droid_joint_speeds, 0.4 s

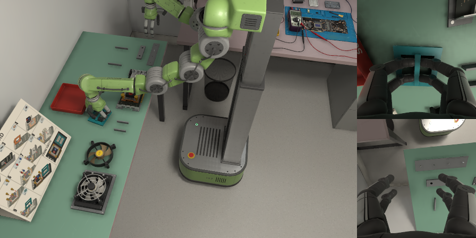R joints 15 -19 69 65 116 153 14, 459 -299 116, 0 0 -100, 7 100 0, 92, tips 19 -54 147, 18 54 147, -18 54 147, -18 -54 146. L joints 10 28 19 46 143 114 121, 609 286 4, 0 0 -100, -98 20 0, 5, tips 18 11 130, 18 -9 129, -18 -10 130, -18 11 130. Torso joints 725. Base. Camera 50 1133 1295, 10 -57 -82, -98 -17 0

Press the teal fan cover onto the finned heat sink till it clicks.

[0.00, 0.00, 0.00, 0.00, 0.00, 0.00, 0.00, 0.27, 0.000, 0.000, 0.000, 0.000, 0.000, 0.000, 0.000, 0.000, 0.000, 0.000, 0.000, 0.000, 0.00, -0.06, 0.14, 0.06, -0.11, 0.21, -0.11, 1.00, 0.000, -0.004, -0.003, 0.000, 0.003, 0.000, 0.000, 0.004, -0.003, 0.000, -0.003, -0.003, 0.000, 0.000, 0.000, 0.000]
